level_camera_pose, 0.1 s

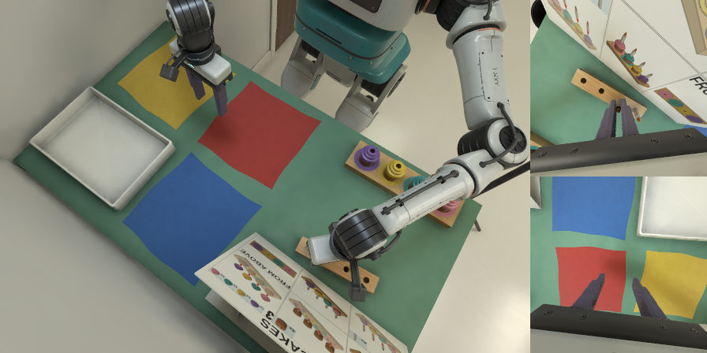R -129 674 461, 0 100 0, -77 0 64, 64. L 150 757 102, 0 100 0, -98 0 -18, 11. Base. Camera 1590, 0 93 37, 100 0 0
R468669365500600500423500564064 L538689275500600500402500482011 B500500500

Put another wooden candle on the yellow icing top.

L538684275500600500402500482008
